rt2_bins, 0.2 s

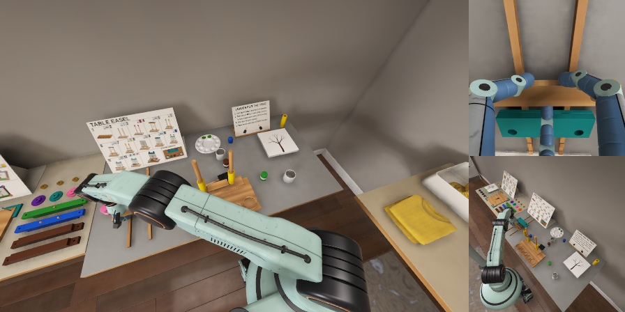R 396 559 839, 1 -1 -100, 45 89 0, 42, tips 0 -27 145, 24 12 145, -29 17 147. Base. Head -17 53. Camera 40 188 1562, 58 -18 -79, -30 -96 0

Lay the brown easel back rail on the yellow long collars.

0 128 128 128 128 128 128 206 128 128 128 128 128 128 128 128 128 128 128 128 128 128
